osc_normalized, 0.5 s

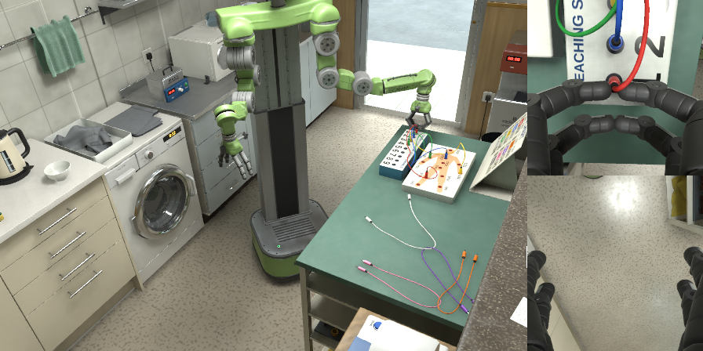R 397 -341 1007, -2 3 -100, 87 48 0, 126, tips 18 -74 147, 18 74 147, -18 74 147, -18 -74 147. L 235 617 878, 15 -16 -98, -75 -66 0, 4, tips 19 9 127, 18 -11 127, -18 -7 130, -18 7 129. Base. Camera 2030 -581 2111, -80 18 -57, 27 96 -9

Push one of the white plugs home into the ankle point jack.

[0.002, -0.002, -0.001, 0.000, 0.000, 0.000, -1.00, 0.000, 0.000, 0.000, 0.000, 0.000, 0.000, 0.000, 0.000, 0.000, 0.000, 0.000, 0.000, -0.001, -0.007, 0.164, 0.002, -0.001, -0.010, 0.49, 0.000, 0.109, 0.020, 0.000, -0.091, 0.013, 0.000, -0.109, 0.010, 0.000, 0.110, 0.010, 0.000, 0.000, 0.000]
